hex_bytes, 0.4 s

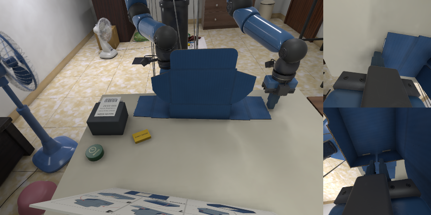R -6 450 607, 0 100 0, -11 -1 -99, 15. L 390 508 561, -1 100 0, -99 -1 11, 0. Base. Camera 1323, -5 65 75, 100 8 0

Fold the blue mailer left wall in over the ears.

800800800800800800CCC80881E8448127EE7FFFEA800800800
